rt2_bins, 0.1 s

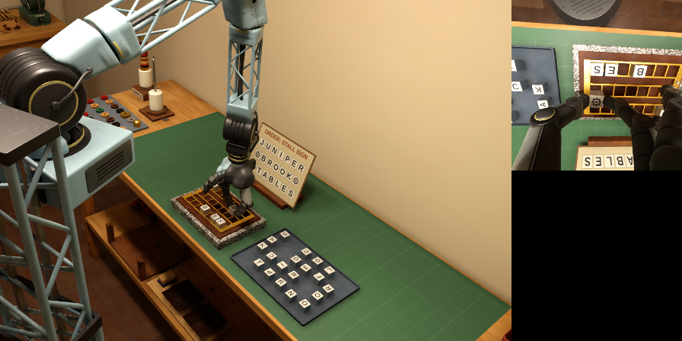R 565 -164 97, 1 4 -100, 42 91 4, 21, tips 0 -24 176, 30 111 167, 0 20 178, -30 114 166. Camera -579 -743 1094, 76 34 -56, 44 -90 5

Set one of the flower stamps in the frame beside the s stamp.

0 128 128 123 125 128 127 246 128 128 128 128 128 128 128 128 128 128 128 128
